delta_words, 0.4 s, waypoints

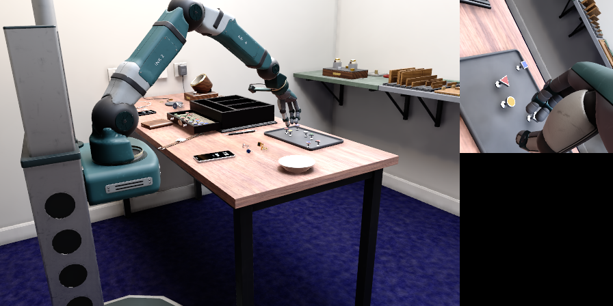R 210 350 1403, 14 99 -9, 62 -2 78, 24, tips 15 27 124, 21 67 125, 4 67 125. Base. Camera 419, -1 31 95, 100 3 0

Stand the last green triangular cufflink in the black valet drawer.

R right 68 down 16 near 18 cw 4 tipright 1 open 1t500500500i500500499m500500500 B500500500
